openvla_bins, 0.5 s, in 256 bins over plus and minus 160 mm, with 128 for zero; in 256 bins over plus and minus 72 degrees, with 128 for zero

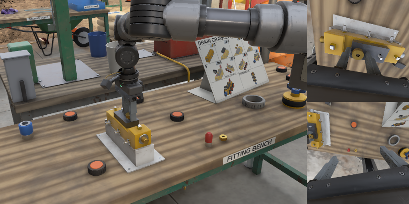R 151 -310 1126, 1 90 43, 60 -35 72, 110. L -79 42 1055, 1 91 42, -50 -36 79, 38. Base. Camera 1448, -1 -91 -42

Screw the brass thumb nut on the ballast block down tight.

128 128 128 128 128 128 255 128 128 128 127 35 85 88 128 128 128
